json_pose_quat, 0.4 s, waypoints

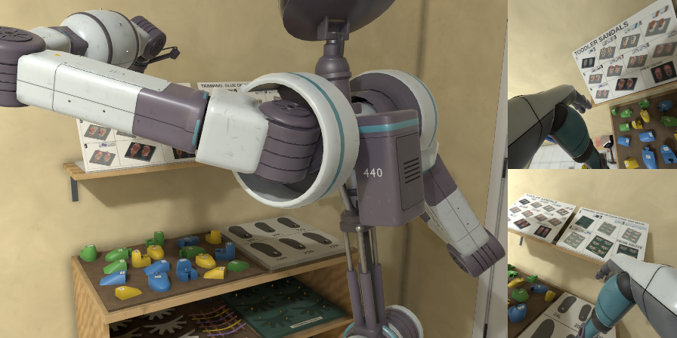R 434 -525 292, 51 18 -84, 85 -24 47, 85, tips 22 -14 152, 22 130 153, 8 54 93. L 648 67 520, 0 0 -100, -100 0 0, 119, tips 22 14 152, 30 -130 154, 6 -130 154. Camera -485 877 688, 63 -75 -22, -77 -64 0
{"right": {"position": [0.434, -0.525, 0.292], "rotation": [0.096, 0.739, 0.611, 0.266], "gripper": 0.085, "thumb": [0.022, -0.014, 0.152], "index": [0.022, 0.130, 0.153], "middle": [0.008, 0.054, 0.093]}, "left": {"position": [0.648, 0.067, 0.520], "rotation": [0.000, 0.707, -0.707, 0.000], "gripper": 0.119, "thumb": [0.022, 0.014, 0.152], "index": [0.030, -0.130, 0.154], "middle": [0.006, -0.130, 0.154]}}

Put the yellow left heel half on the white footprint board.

{"right": {"position": [0.449, -0.509, 0.277], "rotation": [0.093, 0.704, 0.664, 0.234], "gripper": 0.069, "thumb": [0.022, -0.003, 0.153], "index": [0.022, 0.114, 0.155]}}
